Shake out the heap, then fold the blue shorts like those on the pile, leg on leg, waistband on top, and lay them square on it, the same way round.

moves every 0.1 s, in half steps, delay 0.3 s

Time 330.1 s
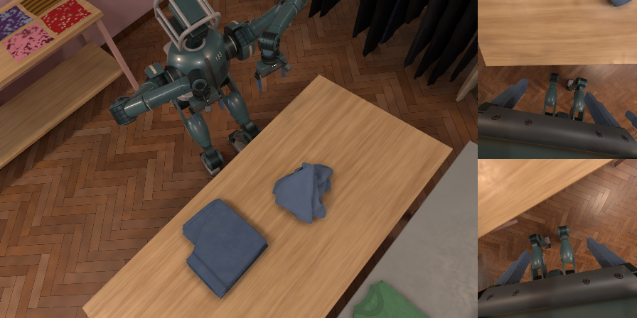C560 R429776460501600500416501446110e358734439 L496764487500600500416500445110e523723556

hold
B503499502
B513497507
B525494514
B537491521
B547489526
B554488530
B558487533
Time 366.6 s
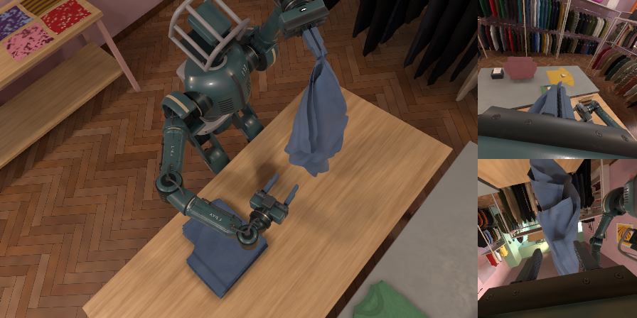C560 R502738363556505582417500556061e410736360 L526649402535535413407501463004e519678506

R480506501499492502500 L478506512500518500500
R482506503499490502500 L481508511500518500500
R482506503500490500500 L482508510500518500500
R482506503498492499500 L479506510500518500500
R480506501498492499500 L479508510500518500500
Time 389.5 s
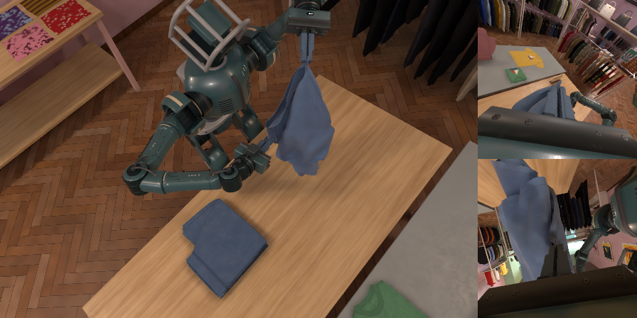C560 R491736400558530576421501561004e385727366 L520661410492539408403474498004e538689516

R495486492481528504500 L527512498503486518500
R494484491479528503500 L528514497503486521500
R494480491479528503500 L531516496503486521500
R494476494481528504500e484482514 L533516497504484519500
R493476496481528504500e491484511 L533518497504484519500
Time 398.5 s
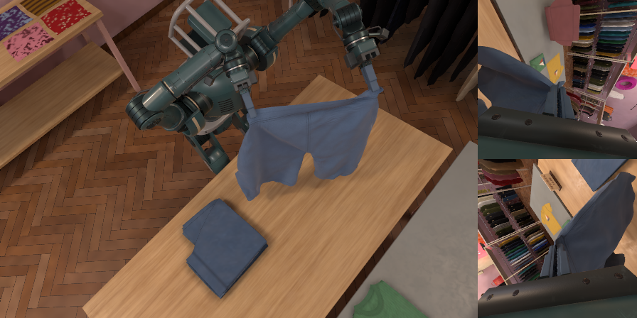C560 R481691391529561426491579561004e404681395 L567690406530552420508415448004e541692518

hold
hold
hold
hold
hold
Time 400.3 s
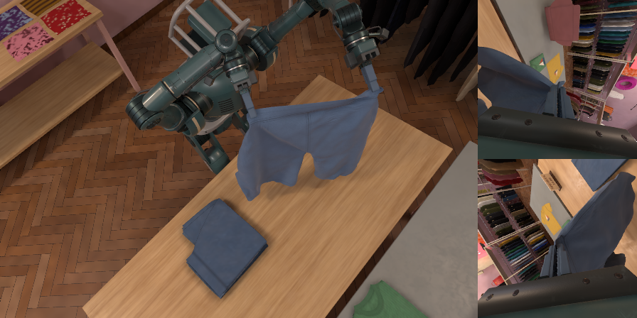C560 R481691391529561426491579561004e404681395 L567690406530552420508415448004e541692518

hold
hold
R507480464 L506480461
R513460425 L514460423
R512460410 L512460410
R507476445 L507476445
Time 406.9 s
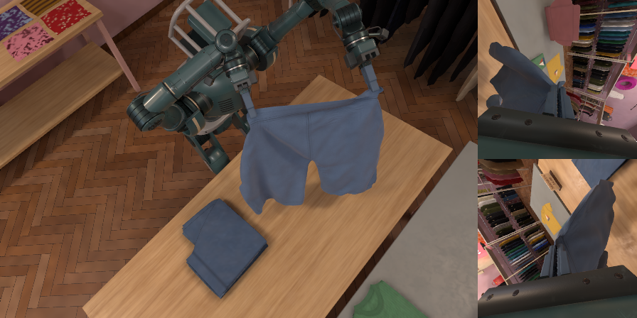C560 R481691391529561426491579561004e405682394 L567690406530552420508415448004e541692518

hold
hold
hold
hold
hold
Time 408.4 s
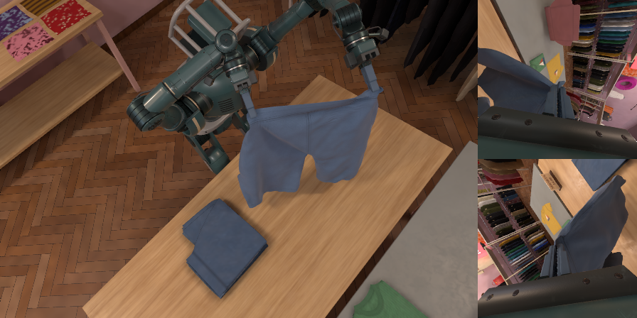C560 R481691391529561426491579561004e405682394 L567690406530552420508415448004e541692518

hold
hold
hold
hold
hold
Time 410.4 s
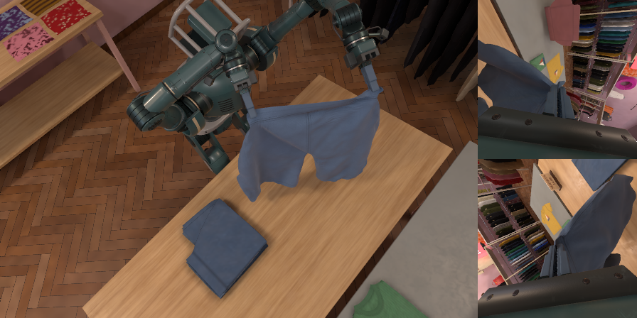C560 R481691391529561426491579561004e405682394 L567690406530552420508415448004e541692518

hold
hold
hold
hold
hold
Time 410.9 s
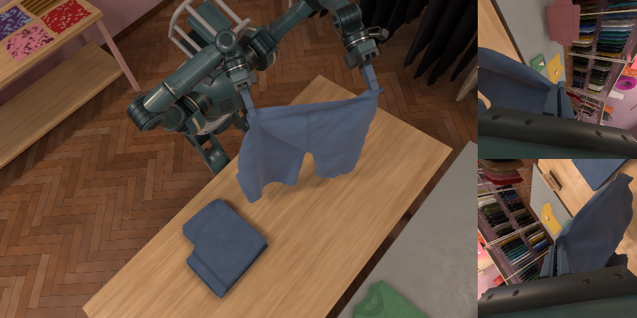C560 R481691391529561426491579561004e405682394 L567690406530552420508415448004e541692518

hold
hold
hold
hold
hold
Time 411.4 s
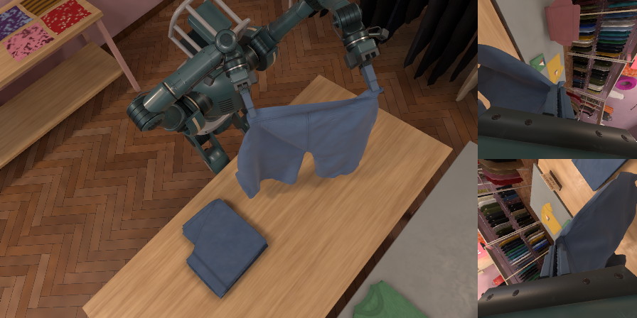C560 R481691391529561426491579561004e405682394 L567690406530552420508415448004e541692518

hold
hold
hold
hold
hold
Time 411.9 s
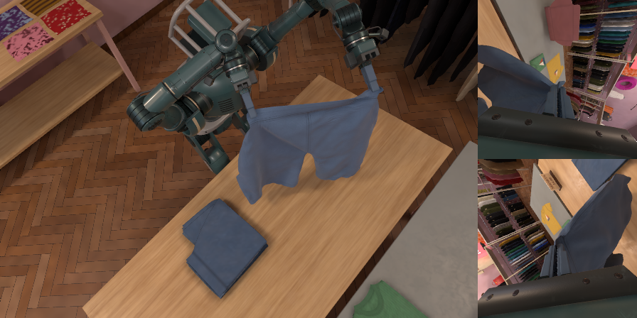C560 R481691391529561426491579561004e405682394 L567690406530552420508415448004e541692518

hold
hold
hold
hold
hold
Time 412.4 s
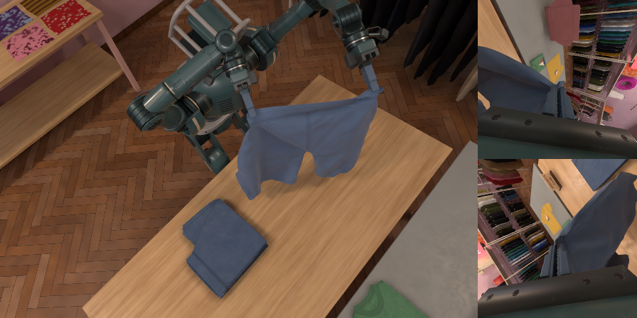C560 R481691391529561426491579561004e405682394 L567690406530552420508415448004e541692518

hold
hold
hold
hold
hold
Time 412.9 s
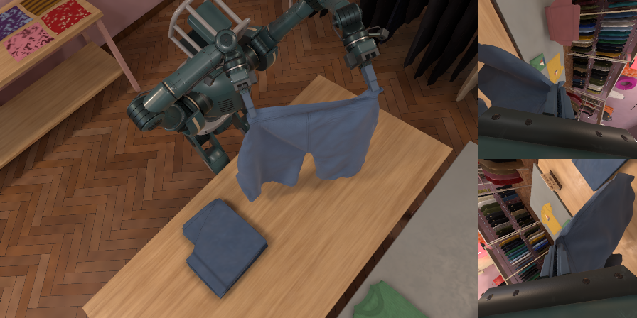C560 R481691391529561426491579561004e405682394 L567690406530552420508415448004e541692518

hold
hold
hold
hold
hold
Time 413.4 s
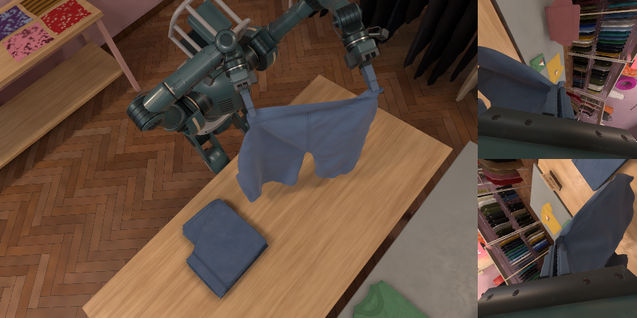C560 R481691391529561426491579561004e405682394 L567690406530552420508415448004e541692518

hold
hold
hold
hold
hold
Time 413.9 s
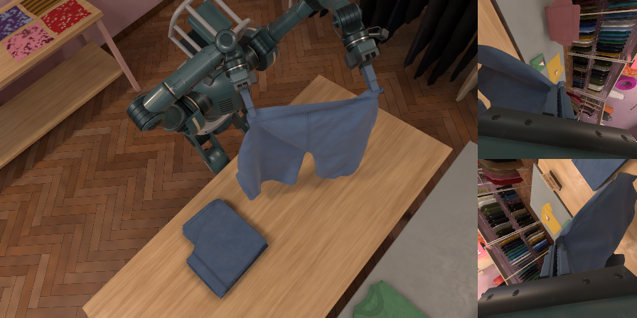C560 R481691391529561426491579561004e405682394 L567690406530552420508415448004e541692518

hold
hold
hold
hold
hold
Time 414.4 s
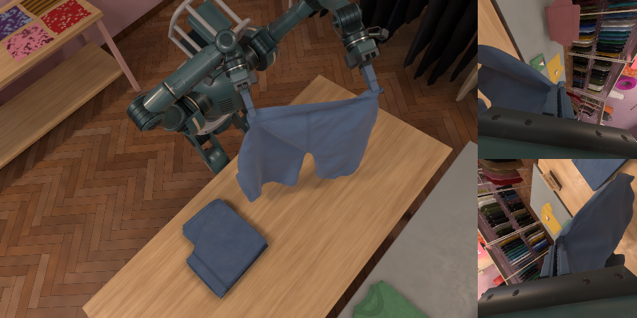C560 R481691391529561426491579561004e405682394 L567690406530552420508415448004e541692518

hold
hold
hold
hold
hold
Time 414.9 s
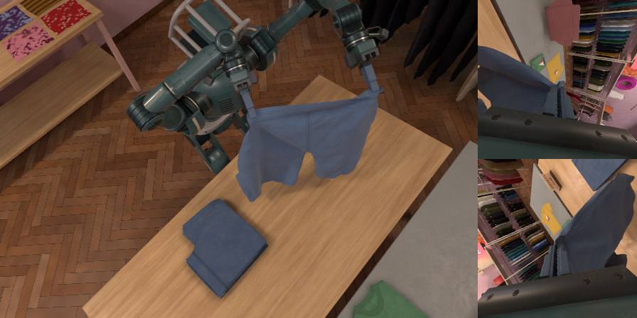C560 R481691391529561426491579561004e405682394 L567690406530552420508415448004e541692518

hold
hold
hold
hold
hold
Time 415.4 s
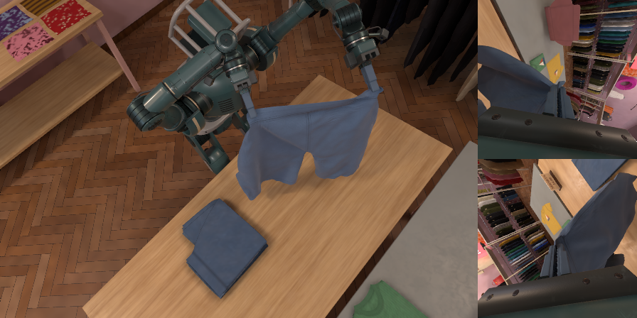C560 R481691391529561426491579561004e405682394 L567690406530552420508415448004e541692518

hold
hold
hold
hold
hold
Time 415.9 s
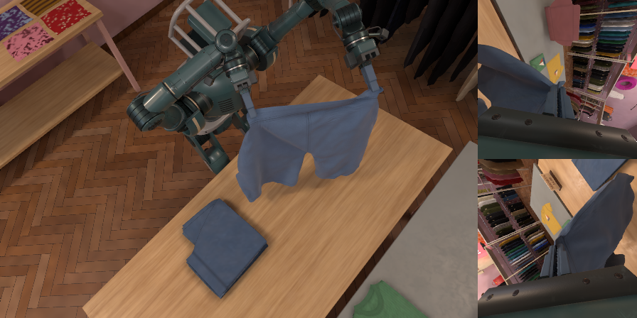C560 R481691391529561426491579561004e405682394 L567690406530552420508415448004e541692518

hold
hold
hold
hold
hold
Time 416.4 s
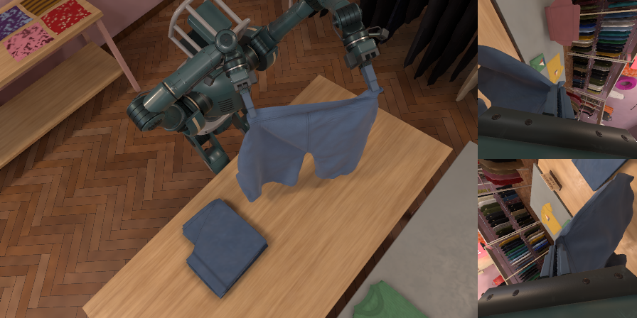C560 R481691391529561426491579561004e405682394 L567690406530552420508415448004e541692518

hold
hold
hold
hold
hold
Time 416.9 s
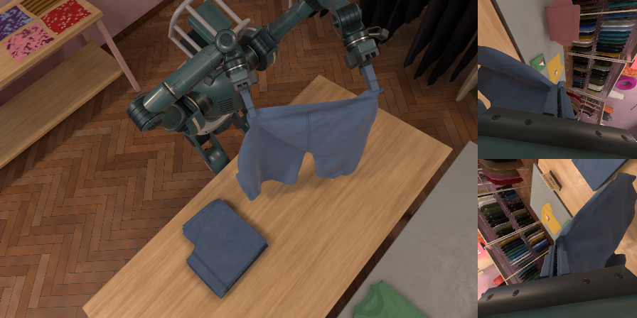C560 R481691391529561426491579561004e405682394 L567690406530552420508415448004e541692518

hold
hold
hold
hold
hold
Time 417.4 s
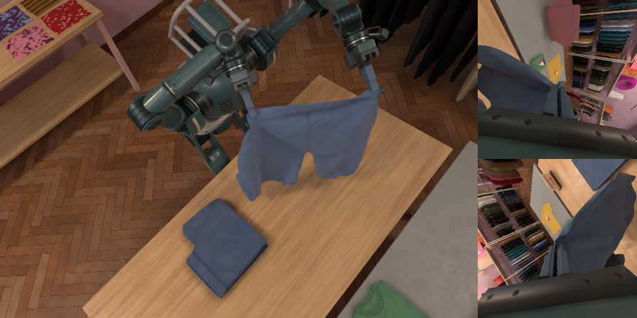C560 R481691391529561426491579561004e405682394 L567690406530552420508415448004e541692518

hold
hold
hold
hold
hold
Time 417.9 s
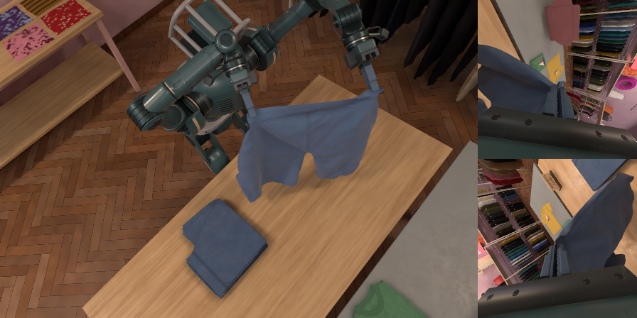C560 R481691391529561426491579561004e405682394 L567690406530552420508415448004e541692518

hold
hold
hold
hold
hold
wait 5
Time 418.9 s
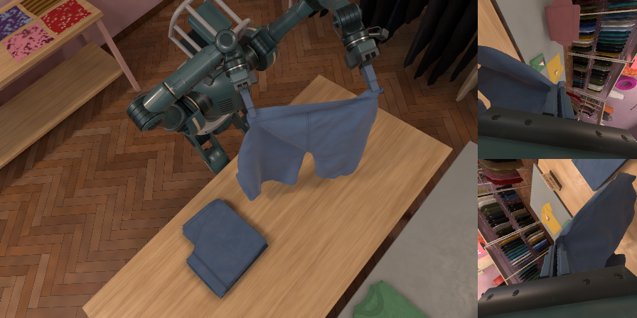C560 R481691391529561426491579561004e405682394 L567690406530552420508415448004e541692518

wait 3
R496500500500502500500 L497500493500502500500
R491502496503502499500 L493500486498502499500
R484504492506504499500 L489502476497504501500
R479504491506506499500 L485504469496506500500
R476504489506508499500 L480506461496506500500
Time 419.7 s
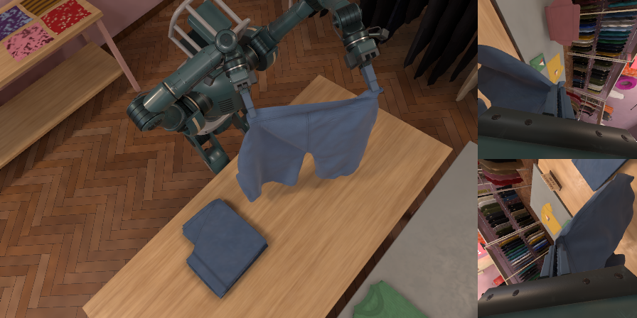C560 R481691391529561426491579561004e405682394 L567690405529552420507415447004e541692517

R473506490508508498500e479506496 L477506459497506498500
R472508489509508497500 L475506458495506497500
R472508489508508498500 L475508458494508498500
R473510490508510498500 L477508459494508498500
R475510494508510498500 L477510459496508500500
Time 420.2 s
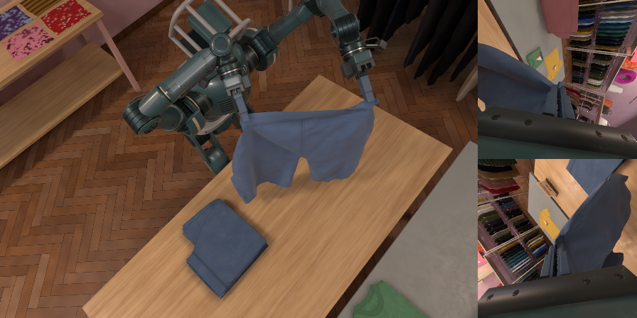C560 R475693389525565428496575566004e401683392 L562691396526550417504414450004e541692511

R475510494508508498500 L474508459496508500500
R475510494508508498500 L474508459495506497500e491500473
R475510494508508498500 L474510459495506497500e491500473
R476510497509510497500 L474510459494508498500e494506472
R478512498508510495500 L474510459494508498500
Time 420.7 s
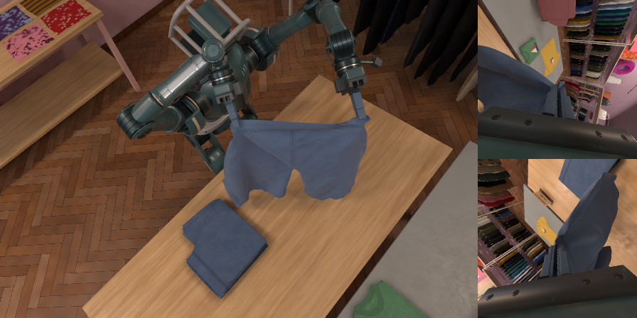C560 R468696386521570432503569572004e396686390 L555694384519546413499412453004e540694503

R479512496506508494500 L472510458494508498500
R477510495507508493500 L467510455494508498500
R476512497506508490500 L464512453494508498500
R477514499505508492500 L462512452494508498500
R478514500505508492500 L464514453493506500500
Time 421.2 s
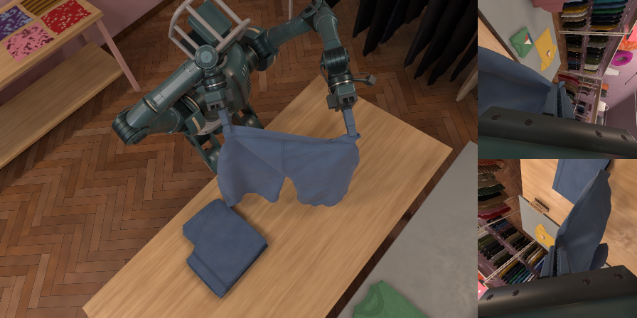C560 R462699385519574436512563577004e391689388 L548697373514541410494410458004e538696494

R479514499505508492500 L465514454493506500500
R481514500507508493500 L468514458494508498500
R482516503507508493500 L472514466494508498500
R484518506505508492500 L477518473496508500500
R487520509504508493500 L485518483496508500500
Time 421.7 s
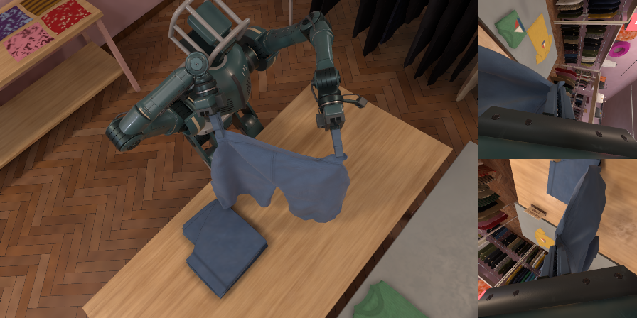C560 R456703384520576439523557579004e385693385 L538701359508536407491408463004e535699483

R492522509506510494500 L492522490497506498500
R499526513507510500500e500494504 L500526500499504497500
R503530518506512506500e511486509 L504530505502504497500
R508534524506512509500e522482507 L507534507505504496500
R515540529506512509500e529482507 L509540508505504496500
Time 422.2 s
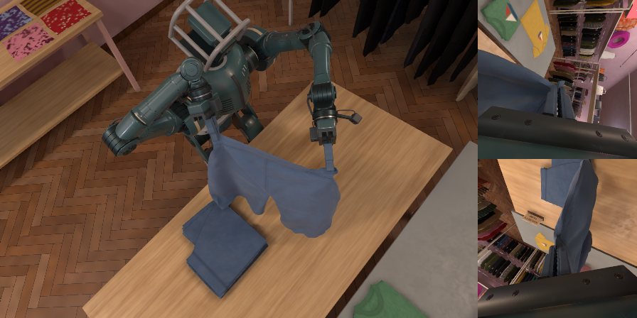C560 R452709386521578442533551580004e381697384 L532706352501533406487406467004e534704478

R520542532506512509500e535478508 L511542509505504496500
R522540533506512509500e538476510 L514540511505504496500
R520538532506510506500 L514538511505504496500
R520538532506510506500 L513538513505504496500
R518536531506508506500 L513536513505502496500
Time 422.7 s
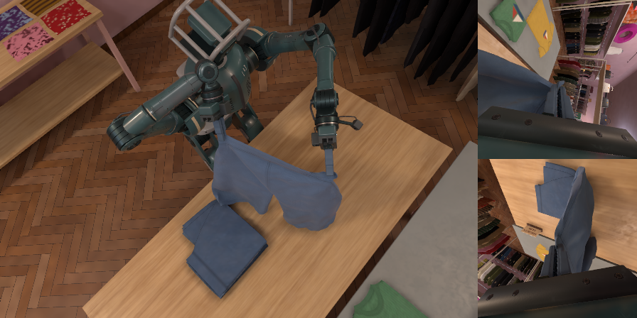C560 R455719392508583445539548579004e388692386 L534717354499537407482408464004e539707480

R517532532504506505500 L515534517505500496500e510500514
R517530532504504505500 L516532520505500496500e509498515
R519530534504504505500 L516528522505500496500e511500519
R521530535505504503500 L518530524e513500520
R519528534505504503500 L522528526502498497500e514500523
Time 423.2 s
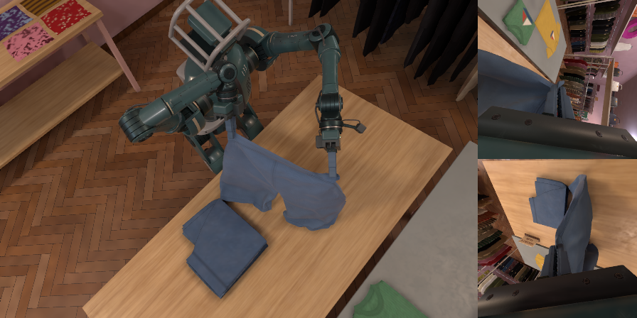C560 R461729401499586448543547577004e399687389 L537727358497541409478411460004e543710483

R518528535504504505500 L519528529505498496500e513500525
R519528536504504505500 L521526530505500496500e513500525
R521528535505504503500 L523526531503500495500e513500528
R521526535505504503500 L522526533503498495500
R519526536504504505500 L522528533505498496500
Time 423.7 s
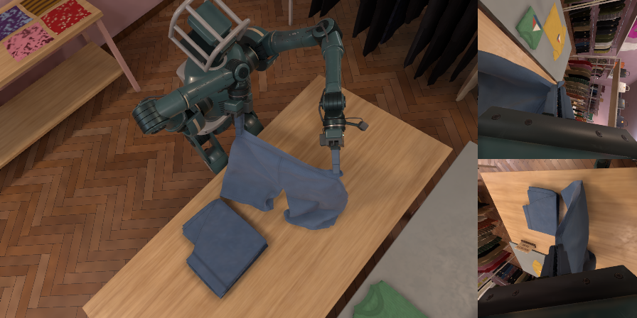C560 R466738410493587452544546577004e410683393 L542736365499545411476413457004e547711489

R519528536504504505500 L522526533505500496500
R521528537504504505500 L523528534505500496500
R519528536507504504500 L523528534503498495500
R519528536507504504500e541500522 L522528533503498495500
R521528535504504505500 L523528531505498496500
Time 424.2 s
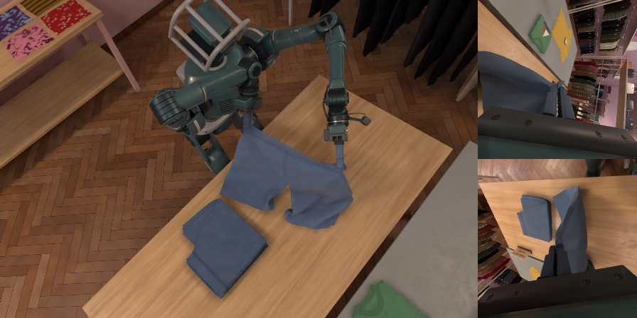C560 R472746420487588455545546577004e422681398 L548743374500549413472416453004e551711497

R521528535505504503500 L523528531505498496500
R521528535506504502500 L523530531503498495500
R519530534506502502500 L519530529503498495500
R519530534506502502500 L520528527503498495500
R521530535506502502500 L522528528503498495500
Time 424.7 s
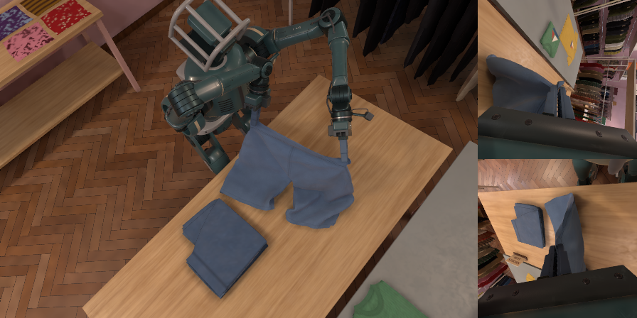C560 R478754429482590459547544577004e435682404 L554752383503552415470419450004e554713505

R521532535506502502500 L522530528505498496500
R521532535507502500500 L524530530503498495500
R519530534507502500500 L521530530503498495500
R519530534506502502500 L523530531503498495500
R521532535506502502500 L522530528503498495500e509518523
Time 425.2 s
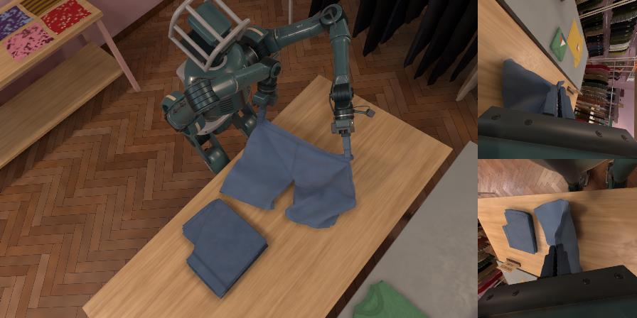C560 R484763438480591464548541577004e445685409 L559760392506555417467422447004e556714511

R521532535506502502500 L524530530503498495500e509520523
R519530534506502502500 L524530530503498495500e508516522
R518528531507500500500 L522526526503498495500e509520520
R516524527507500500500 L519524522502496497500e509526520
R511518519 L515518517502496497500e506520513
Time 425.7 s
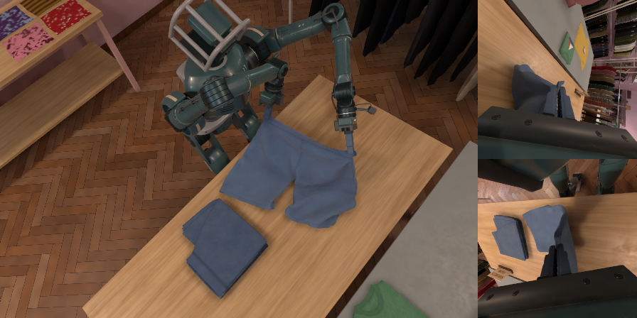C560 R489771447478593469550538578004e455690414 L564769400509557418464425444004e558718518

R507512514 L510510511
R502506508502500501500 L507502504
hold
hold
R500498500
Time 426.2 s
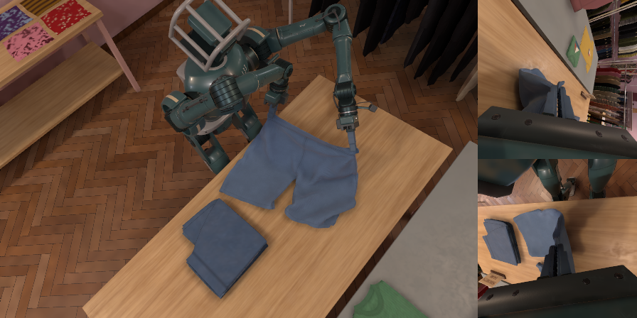C560 R493777453478594473550535579004e461694417 L568775406512559420463428442004e560723523

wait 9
R506502506 L507502504
R512508510 L510506511
R516510513502500501500 L509508515499500497500
R515508510503500499500 L506506513
R510504506 L503504507
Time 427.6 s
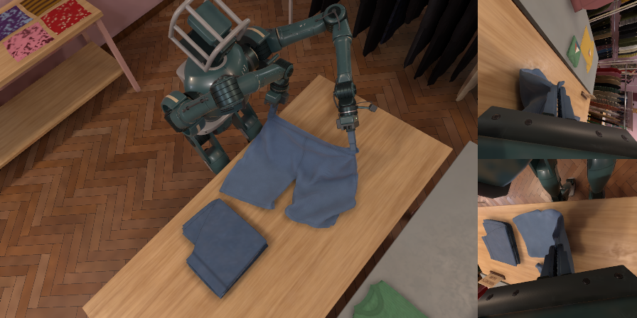C560 R494778454477594473550535579004e462695418 L569776407512559420463428441004e560724523

hold
hold
hold
hold
hold
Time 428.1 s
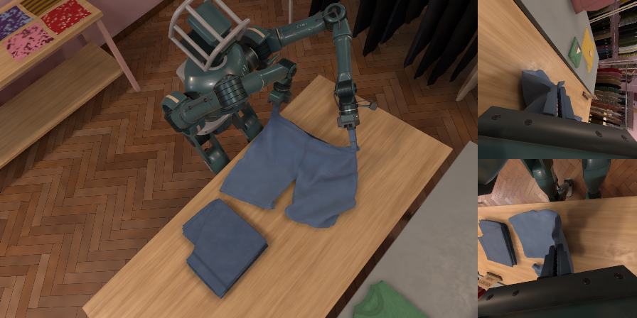C560 R497780456477594475550534580004e464697420 L570778410512559420462428442004e560725526

R498500496 L498498496 B500501501
R495500492502502501500 L494498491 B500502503
R492500490 L491500485500502500500 B500504505
R488500485500502500500 L486500477500504500500 B500506507
R486498481500504500500 L479500470500504500500 B499508509
R484498478500506500500 L474500467500504500500 B499509511
R480500473500506500500 L471500460501506498500 B499510514
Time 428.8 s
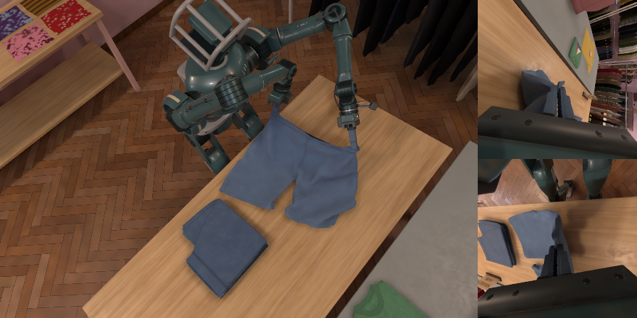C560 R497780456477594475550533580004e465696419 L570778409512559420462428442004e560725526

R477500469499506502500e480486480 L467500455500506500500e495490452 B500512515
R476500468499506502500 L465500451500506500500 B500513516
R474500467500508500500 L464498448500508500500 B499514518
R472500463500508500500 L459500445500508500500 B499515519
R470498462500508500500 L459498442500508500500 B499515519
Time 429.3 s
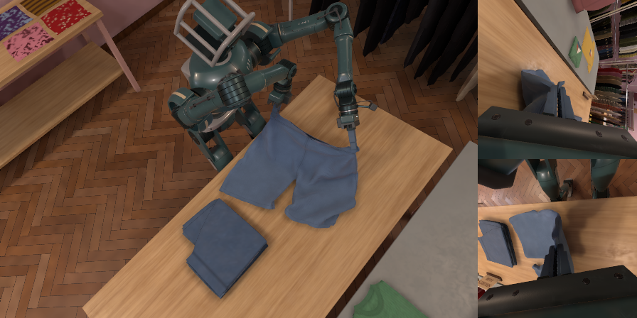C560 R497780456477594475551534579004e467694419 L570778409512559420462428441004e562724525

R471498460500508500500 L460500441500508500500 B499515520
R469500459500508500500 L457500441500508500500 B499516520
R470500462499508502500 L457498441498506499500e486498441 B499516519
R472500463499508502500 L460500444498506499500 B499515519
R472498463500506500500 L462500445501508498500 B499514519
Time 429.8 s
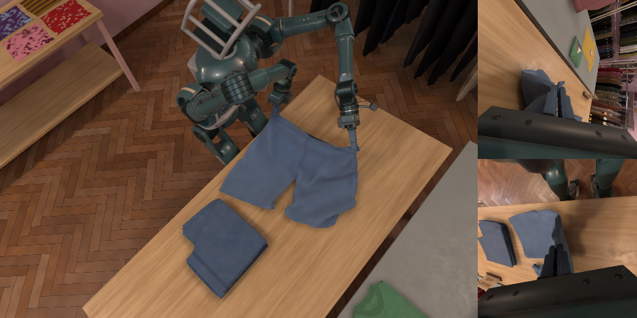C560 R497780456477594475551533580004e470691418 L570778409512559420462428441004e563724525

R472498466500506500500 L463500447501508498500 B499514518
R476500468500506500500 L466498452500506500500 B499513516
R480500473500506500500 L470500457500504500500 B499512514
R481500474500506500500 L473500461500504500500 B499510513
R484500478499504502500 L477498466498504499500 B500509511
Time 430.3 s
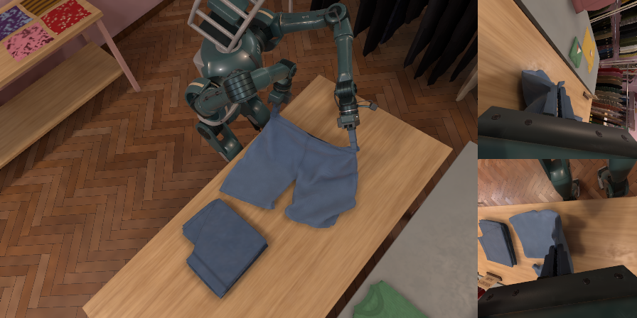C560 R497780456477594475550534580004e472689418 L570778409512559420462429441004e562725526

R486498481499504502500 L481498474498504499500 B500507509
R490500486 L487500480500504500500 B500506507
R494500491500502500500 L491500487 B500504505
R498500496 L495500492
R498500499 L499500497
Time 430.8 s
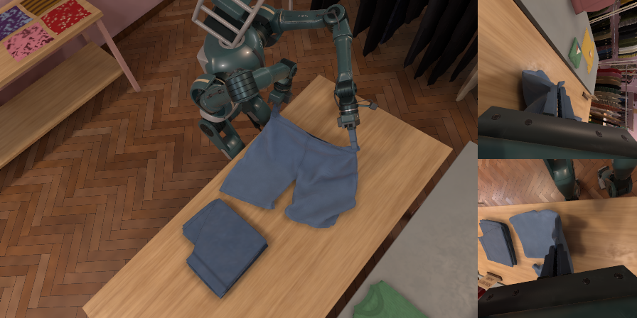C560 R497780456477594475550534579004e473689418 L570778410512559420462428442004e561727526

hold
hold
hold
R500500500
hold
